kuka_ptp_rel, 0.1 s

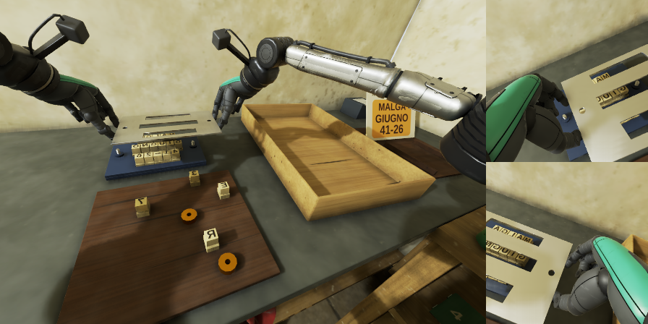R joints 130 31 -101 70 102 -52 38, 738 -74 118, -5 37 -93, 99 13 0, 28, tips 16 17 124, 16 76 126, 6 44 74, -10 40 66, -21 39 60. L joints 136 48 -105 88 90 -54 57, 705 167 115, 4 -36 -93, -99 -12 0, 27, tips 16 -17 124, 15 -76 125, 7 -43 74, -10 -40 66, -21 -39 60. Torso joints 77. Base. Head -13 14. Camera 261 -21 326, 78 -22 -58, -21 -97 9

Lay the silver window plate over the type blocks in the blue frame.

R: PTP_REL {A1 -2.06, A2 -2.80, A3 1.20, A4 -3.72, A5 -0.31, A6 0.11, A7 -1.37}
R: GRIP(27.0)
L: PTP_REL {A1 -1.27, A2 0.17, A3 -0.24, A4 -1.64, A5 0.28, A6 1.10, A7 -1.69}
L: GRIP(26.9)
SET_torso({t1 0.9})
